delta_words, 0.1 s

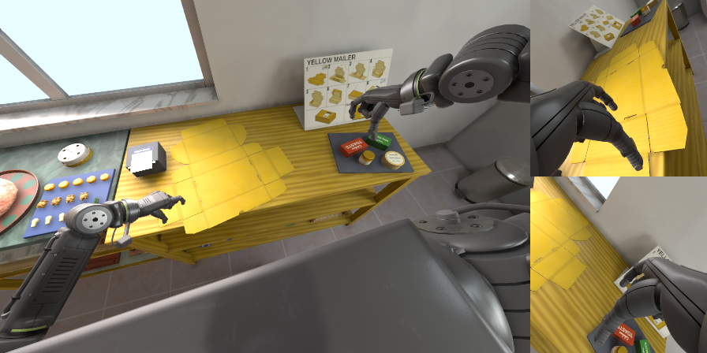R 235 298 332, -2 100 0, -41 -1 91, 45, tips 12 -2 103, 13 75 100, 5 37 63, -9 33 56, -18 33 50. L -292 543 206, 16 98 7, -66 16 -74, 45, tips 12 2 103, 13 -75 100, 5 -37 63, -8 -34 55, -18 -33 50. Base. Head -17 58. Camera 631, 0 85 53, 100 0 0

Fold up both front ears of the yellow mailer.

R left 28 down 41 away 7 ccw 11 tipleft 2 close 10t501505495i500490492m500500500r500500500l500500500 L right 0 close 10t501495495i500510492m500500500r500500500l500500501 B500500500 E499499
